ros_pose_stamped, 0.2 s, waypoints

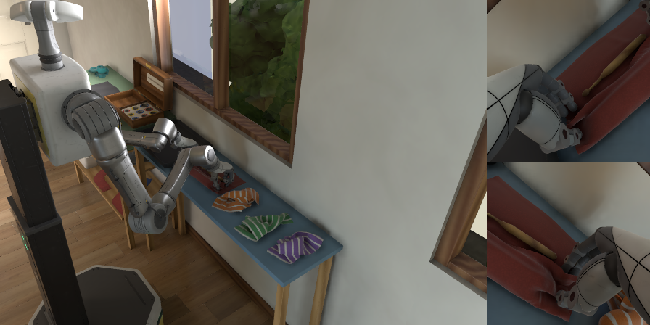R 581 -161 17, 1 0 -100, 99 11 1, 26, tips 15 30 134, 25 72 136, 7 72 135, -11 43 71. L 563 55 17, 1 0 -100, -99 10 -1, 27, tips 15 -29 134, 26 -72 135, 7 -73 135, -11 -43 71. Base. Camera -284 -1373 1137, 52 65 -56, 79 -61 3
right_pose: {position: {x: 0.5806, y: -0.1610, z: 0.0174}, orientation: {x: 0.669, y: 0.743, z: 0.001, w: 0.003}}
right_gripper: {position: 0.0263}
right_thumb: {thumb_x: 0.0151, thumb_y: 0.0296, thumb_z: 0.1338}
right_index: {index_x: 0.0255, index_y: 0.0722, index_z: 0.1356}
right_middle: {middle_x: 0.0069, middle_y: 0.0720, middle_z: 0.1351}
right_ring: {ring_x: -0.0109, ring_y: 0.0433, ring_z: 0.0715}
left_pose: {position: {x: 0.5635, y: 0.0549, z: 0.0170}, orientation: {x: -0.670, y: 0.742, z: -0.003, w: 0.003}}
left_gripper: {position: 0.0270}
left_thumb: {thumb_x: 0.0150, thumb_y: -0.0290, thumb_z: 0.1339}
left_index: {index_x: 0.0256, index_y: -0.0717, index_z: 0.1352}
left_middle: {middle_x: 0.0070, middle_y: -0.0726, middle_z: 0.1350}
left_ring: {ring_x: -0.0107, ring_y: -0.0433, ring_z: 0.0713}
base: {forward: 0.0000, left: 0.0000, turn_left: 0.000}

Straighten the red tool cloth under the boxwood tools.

right_pose: {position: {x: 0.5806, y: -0.1610, z: 0.0176}, orientation: {x: 0.669, y: 0.743, z: 0.001, w: 0.003}}
right_gripper: {position: 0.0186}
right_thumb: {thumb_x: 0.0152, thumb_y: 0.0327, thumb_z: 0.1338}
right_index: {index_x: 0.0255, index_y: 0.0662, index_z: 0.1356}
right_middle: {middle_x: 0.0069, middle_y: 0.0670, middle_z: 0.1351}
right_ring: {ring_x: -0.0104, ring_y: 0.0432, ring_z: 0.0711}
left_gripper: {position: 0.0198}
left_thumb: {thumb_x: 0.0160, thumb_y: -0.0330, thumb_z: 0.1339}
left_index: {index_x: 0.0256, index_y: -0.0677, index_z: 0.1352}
left_middle: {middle_x: 0.0069, middle_y: -0.0686, middle_z: 0.1350}
left_ring: {ring_x: -0.0102, ring_y: -0.0432, ring_z: 0.0711}
